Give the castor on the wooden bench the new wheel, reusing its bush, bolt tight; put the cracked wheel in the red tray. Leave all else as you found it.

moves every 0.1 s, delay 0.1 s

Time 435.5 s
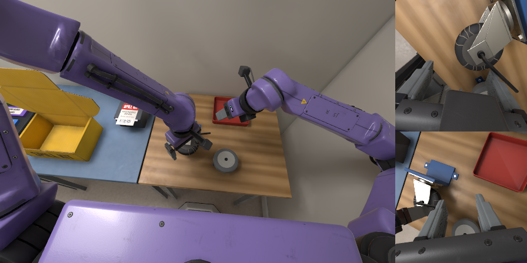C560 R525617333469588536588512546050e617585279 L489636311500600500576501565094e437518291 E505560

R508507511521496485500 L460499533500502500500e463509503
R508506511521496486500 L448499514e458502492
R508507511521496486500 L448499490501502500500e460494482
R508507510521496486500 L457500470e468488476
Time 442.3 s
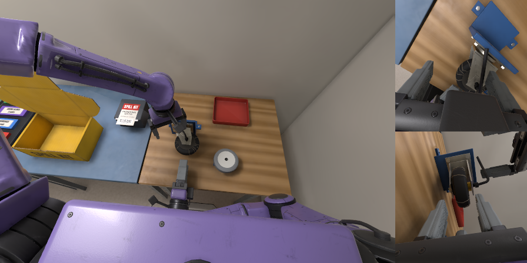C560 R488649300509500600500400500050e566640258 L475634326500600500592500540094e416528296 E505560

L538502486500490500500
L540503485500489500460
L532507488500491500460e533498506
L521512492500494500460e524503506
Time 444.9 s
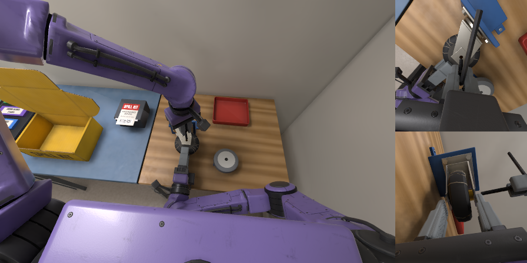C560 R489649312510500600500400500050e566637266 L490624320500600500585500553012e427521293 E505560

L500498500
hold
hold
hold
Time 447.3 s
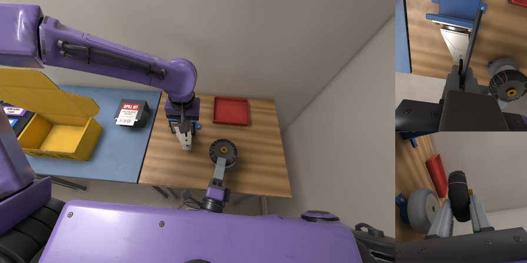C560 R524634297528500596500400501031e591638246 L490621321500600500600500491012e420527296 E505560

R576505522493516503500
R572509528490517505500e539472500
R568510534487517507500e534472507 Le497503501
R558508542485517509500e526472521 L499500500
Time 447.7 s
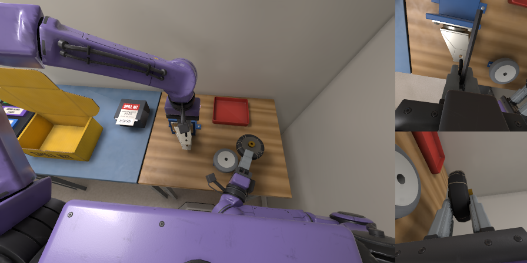C560 R548636304544510589504401509031e605630244 L490621321500600500600500491012e420527296 E505560

R547506550484516510500e518473535
R532504559484515511500
R519503566484513512500
R507501571485512513500e484490548
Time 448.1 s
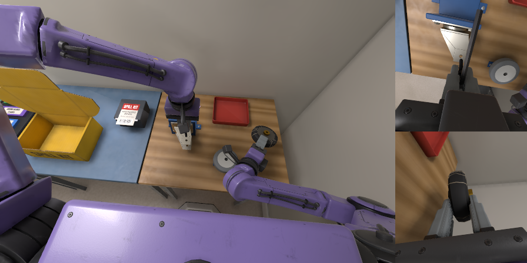C560 R562639320557531576518405525031e612622252 L490621321499600500600500491012e419528297 E505560

R500499572486510513500e475495546
R494496573487509513500e468499543
R489494572488508512500e462500543
R483493571489507512500e454499544
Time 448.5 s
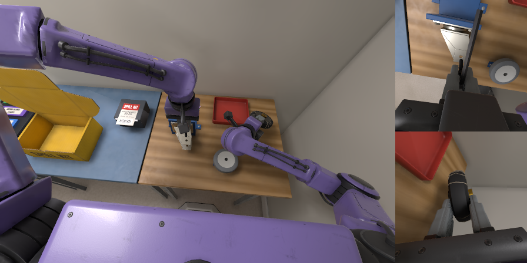C560 R563639343559550563534414537031e605620267 L490621321499600500600501491012e420528297 E505560

R475493568490507512500e447496545
R463494560491506511500e440492544
R452494549492506510500e436488541
R450495534494504508500
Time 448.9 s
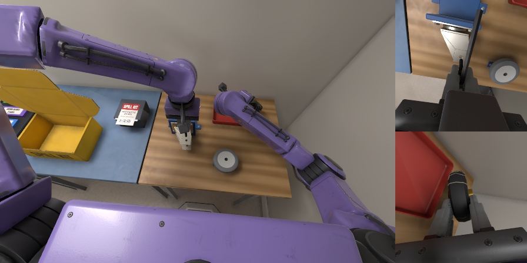C560 R555638364557565551548424543031e589619281 L490621321499600500600501491012e419528297 E505560

R454496521496503506500
R469497510
hold
R494498501500500500500
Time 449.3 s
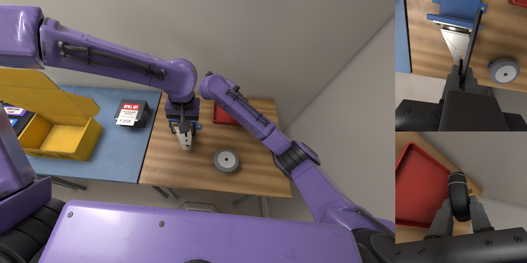C560 R542637371555571545554429545031e574615290 L490621321500600500600500491012e420528297 E505560

hold
hold
hold
R497510499
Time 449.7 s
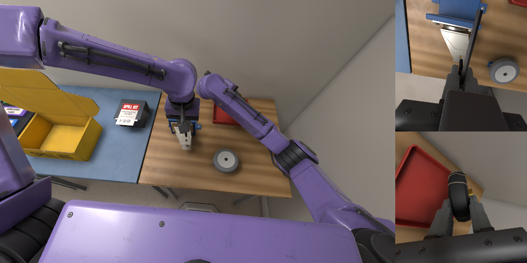C560 R541637371554571545554430546031e572614291 L490621321499600500600500491012e419528297 E505560

R494521498501500500500
R494527497
R494525498e491513491
R496519498e492511492
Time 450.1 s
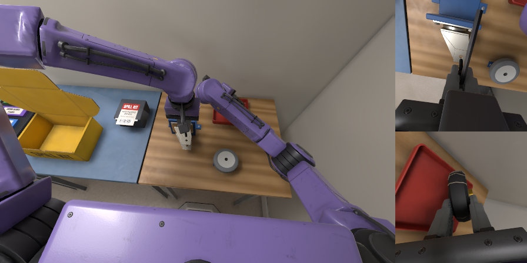C560 R540643371554571545554429545031e571616289 L490621321500600500600500491012e420528297 E505560

R497515498
R499508499
R501505500500500500540
R501501500500500500540
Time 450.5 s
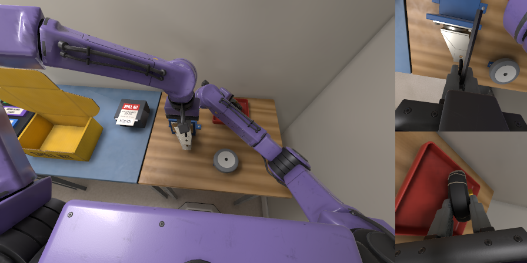C560 R539648371554571545554429545032e569620287 L490621321500600500600500491012e420528297 E505560

R500500499500500500540
R500500499500500500523
hold
hold
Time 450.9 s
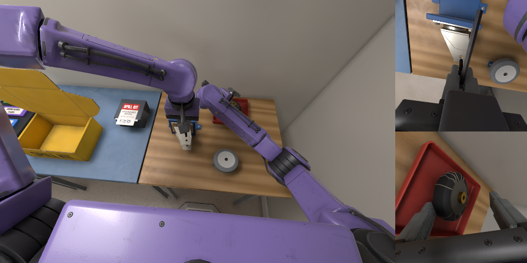C560 R539648371554571545554429545094e569620287 L490621321500600500600500491012e420528297 E505560

hold
R500500500
hold
hold
R500505500498500503500
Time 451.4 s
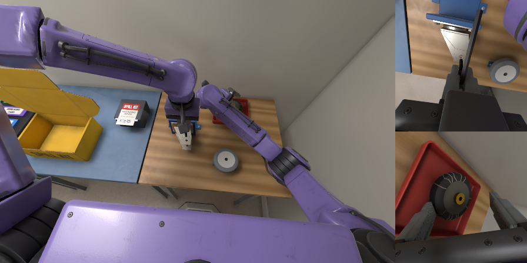C560 R539649371554571545555429545094e569620287 L490621321500600500600500491012e420528297 E505560

R500510500495500506500
R501515500493500508500
R500516500492500509500
R500517500492500510500e503498502
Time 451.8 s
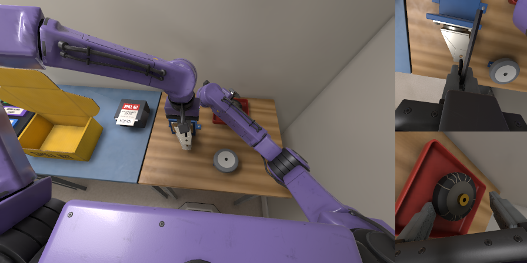C560 R539652371550576541559435549094e568620287 L490621321500600500600500491012e420528297 E505560

R498515499492500511500e506495504
R496508497493500510500e508492506
R493499494494500508500e507492506
R491487492496500505500
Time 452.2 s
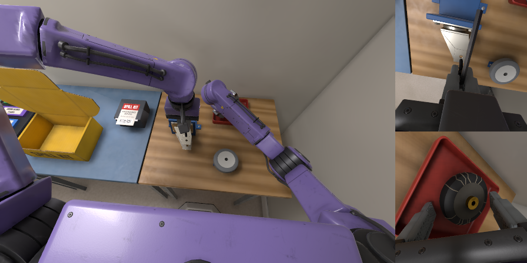C560 R538656370541584534565446554094e569619287 L490621321500600500600500491012e420528297 E505560

R490478491497500503460
R493475494495500505460
R497477497492500509467
R502482501488500514500e507484510
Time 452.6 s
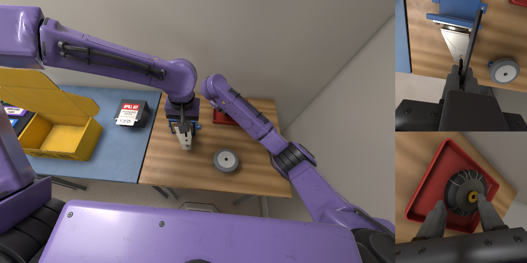C560 R536650368537588531568452556052e572616290 L490621321500600500600500491012e420528297 E505560

R505486503486500517500e510481511
R507487506484500519500e512476513
R508488507484500520500e512474513
R509487507483500520500e509473513
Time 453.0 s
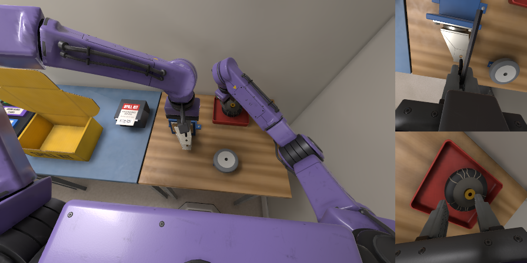C560 R537645369520596516574474562046e574610293 L490621321500600500600500491012e420528297 E505560

R509488507485500519500e506475512
R506491505489500514500e503482508
hold
hold
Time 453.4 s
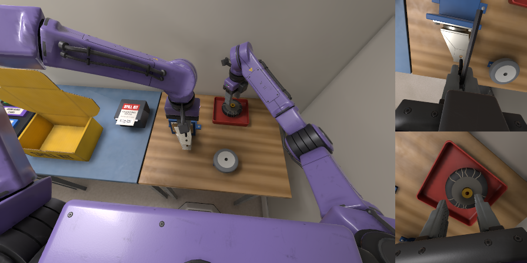C560 R539642371503600502577497564046e576602297 L490621321500600500600500491012e420528297 E505560

hold
R500499500
hold
R502505501500500500492
R505515502e502502499
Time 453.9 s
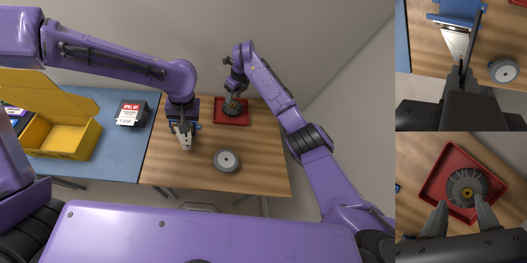C560 R540642371500600500577500564046e577602297 L490621321500600500600500491012e420528297 E505560

R507523503e503503498
R508527503e504503498
R508525503e503503498
R505521502
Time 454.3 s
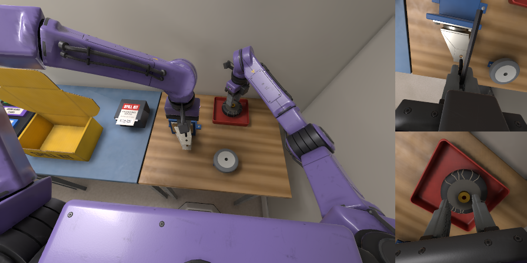C560 R542648372500600500577500564038e577602297 L490621321500600500600500491012e420528297 E505560

R503517501
R501514500
R500511500
hold
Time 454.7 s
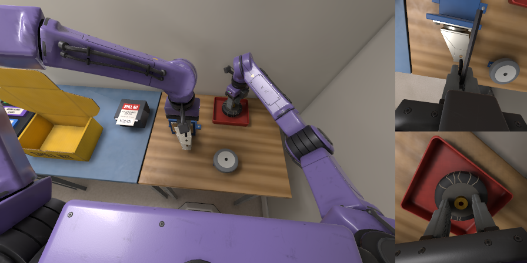C560 R543654373500600500577500564038e577603296 L490621321500600500600500491012e420528297 E505560

hold
hold
R500500500500500500462
hold
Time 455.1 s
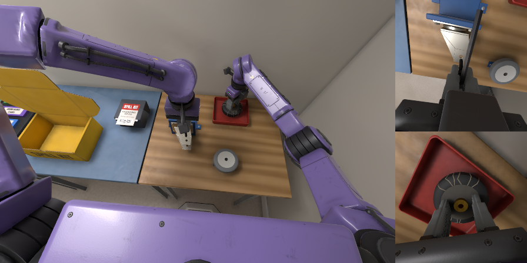C560 R543655373500600500577500564038e577604296 L490621321500600500600500491012e420528297 E505560

hold
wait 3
R500489500
R500479499
R500469498
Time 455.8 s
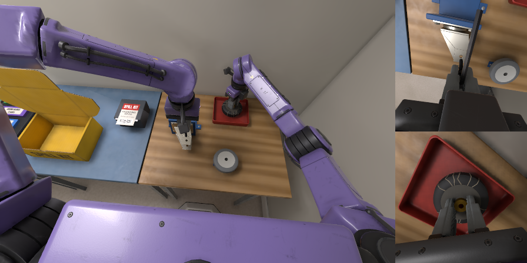C560 R543655373500600500577500564022e577604296 L490621321500600500600500491012e420528297 E505560

R499467494
R495468480499500501500
R491471464499501502500
R487477447498500503500e533511483
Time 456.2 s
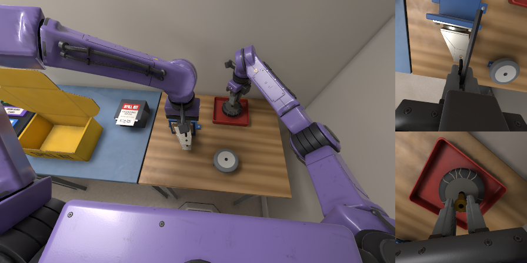C560 R542645371500600500577500564022e581600297 L490621321500600500600500491012e420528297 E505560

R485482437497500503500e533515479
R485486431497500503500e533513478
R485490429497500503500e532509478
R485494428497500503500e530508478
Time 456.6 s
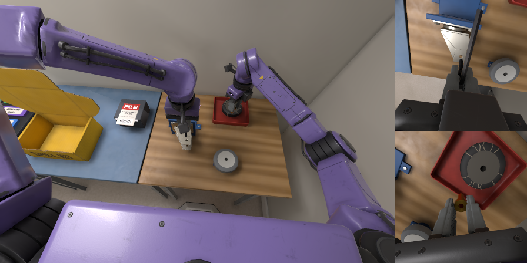C560 R538638354497600500577503564022e591604291 L490621321500600500600500491012e419528297 E505560

R485496428496500503500e528505479
R485496427
R485496427496500502500
R485498428497500502500
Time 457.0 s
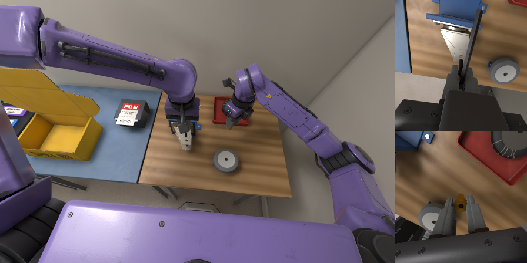C560 R533636332494600497577506564022e600606284 L490621321500600500600500491012e420528297 E505560

R486500431497500502500e513507484
R488505441497500501500
R490507453
R494508470
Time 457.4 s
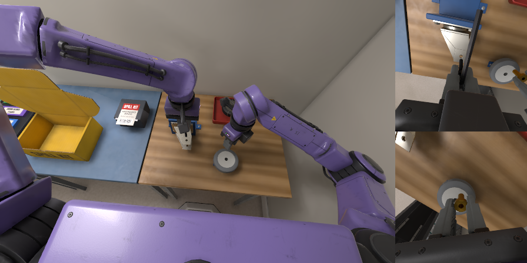C560 R529636310492600495577509563022e605608279 L490621321500600500600500491012e420528297 E505560

hold
hold
hold
hold
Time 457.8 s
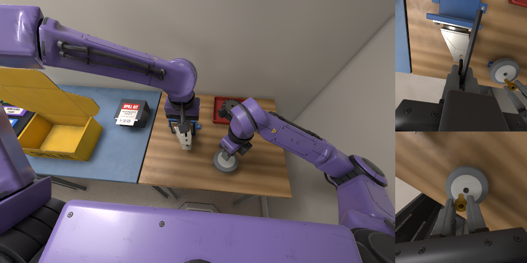C560 R528638302492599494577510563022e606610277 L490621321500600500600500491012e420528297 E505560

R501504502498500502500
R503509504496500504500
R505513506495500506500
R506514506495500506500
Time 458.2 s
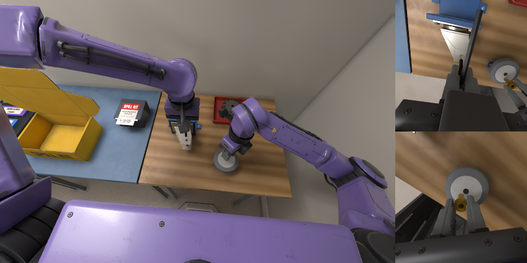C560 R528639303490599491576514563022e606611276 L490621321500600500600500491012e420528297 E505560

R505511505496500505500
R503508503
R501505501499500501500
R500504500
